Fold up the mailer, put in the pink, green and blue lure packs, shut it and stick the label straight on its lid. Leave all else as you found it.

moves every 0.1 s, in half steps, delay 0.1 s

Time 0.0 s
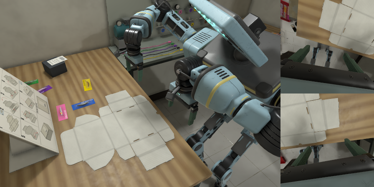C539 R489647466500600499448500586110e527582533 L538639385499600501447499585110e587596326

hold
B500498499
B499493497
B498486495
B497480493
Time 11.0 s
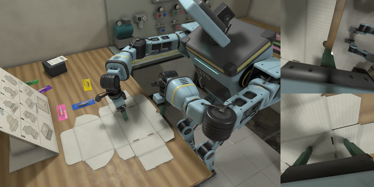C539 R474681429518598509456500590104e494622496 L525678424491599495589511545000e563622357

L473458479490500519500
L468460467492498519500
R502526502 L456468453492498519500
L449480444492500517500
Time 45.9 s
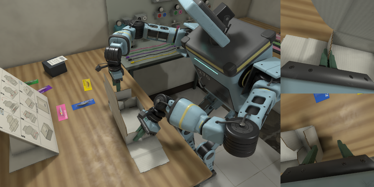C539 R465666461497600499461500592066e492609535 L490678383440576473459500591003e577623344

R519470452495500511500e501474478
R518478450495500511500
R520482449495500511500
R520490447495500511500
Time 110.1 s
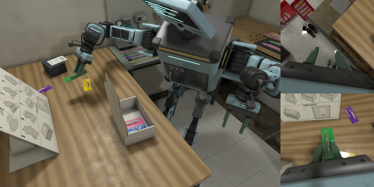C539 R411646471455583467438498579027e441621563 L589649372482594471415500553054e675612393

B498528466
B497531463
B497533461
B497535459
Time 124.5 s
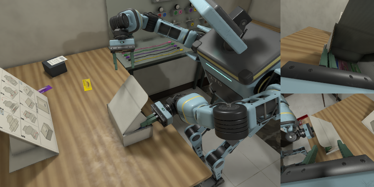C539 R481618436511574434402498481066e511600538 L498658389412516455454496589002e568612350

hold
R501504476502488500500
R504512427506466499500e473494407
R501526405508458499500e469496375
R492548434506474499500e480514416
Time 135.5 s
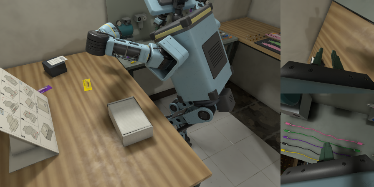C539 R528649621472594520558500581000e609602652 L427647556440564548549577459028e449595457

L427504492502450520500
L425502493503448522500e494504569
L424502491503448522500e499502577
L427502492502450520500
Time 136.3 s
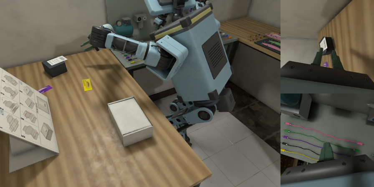C539 R528649621472594520558500581000e609602652 L397648553409542494542591497028e448600483

L433502494502454518500
L439502493502458516500
L455502495501470512500
L480500498499486506500
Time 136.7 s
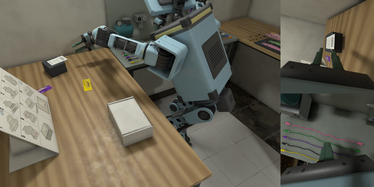C539 R528649621472594520558500581000e609602652 L382649551412530463528595511028e451609501

hold
hold
hold
L479526494e501514508
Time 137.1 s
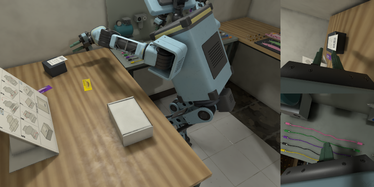C539 R528649621472594520558500581000e609602652 L380649551414528457525596512028e453612505

L459552491e504536514
L450564490e506550517
L450560490e510552519
L452538483
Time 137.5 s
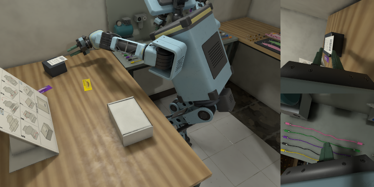C539 R528649621472594520558500581000e609602652 L372660549414528457525596512028e454622509

L457516481502500500486
L472502485
L487498493500502500479
L494496499
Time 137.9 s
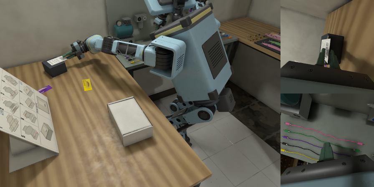C539 R528649621472594520558500581000e609602652 L364663545414528457525596513008e455625509

L498494500
L500498502
L504490504
L513472509
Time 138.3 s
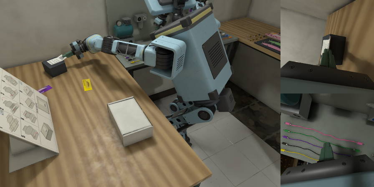C539 R528649621472594520558500581000e609602652 L364662545414527458525596512000e454624509

L523454511
L534442514
L540436517
L549436524e502450504
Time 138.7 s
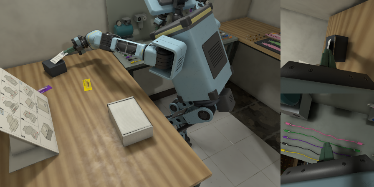C539 R528649621472594520558500581000e609602652 L370651548414528458525596512000e453615506

L560440529500498500500e509450507
L577452537
L590466546
L596474549
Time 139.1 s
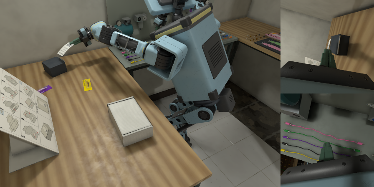C539 R528649621472594520558500581000e609602652 L384640556414528458525596512000e455606508

L590478546
L556488528
L519496508e507492509
hold
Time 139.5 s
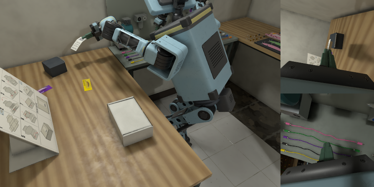C539 R528649621472594520558500581000e609602652 L399636563414528458525596512000e458604512

hold
hold
L500500502
B499501502
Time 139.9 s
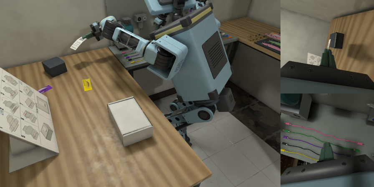C539 R528649621472594520558500581000e609602652 L399636563414528457525596512000e459603512

B495504509
B489508520
B483512530
B478516540
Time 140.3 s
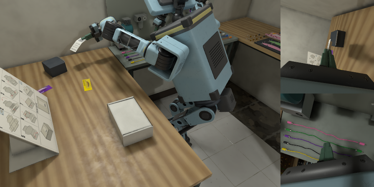C539 R525650616471594518555500584000e603602648 L399636553416528454525596513000e460603501

B473520548
B469523556
B465525563
B462527569
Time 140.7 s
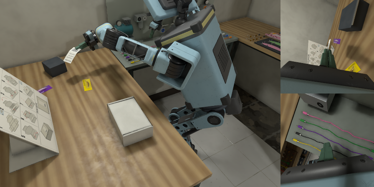C539 R516649596469594515544500590000e590602639 L398636517422528444523596516000e465603476

B459529574
B456530577
B455530580
B455530580
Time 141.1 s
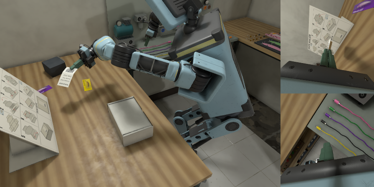C539 R505649554467594507520500598000e565602612 L412636448439528426518596522000e490603421

B455530579
B457530577
B459528574
B462527569
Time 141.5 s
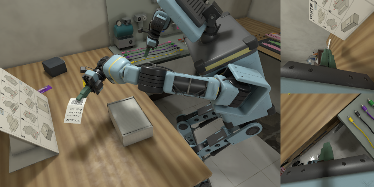C539 R506649514466594499496500600000e550602584 L440636389458528414512596525000e522603381

B465525563
B469522556
B473519548
B478516539
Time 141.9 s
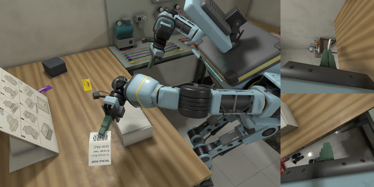C539 R513649483467594492478500598000e543602562 L471636348475528407507596527000e551603357

B484512530
B490508520
B495504510
hold
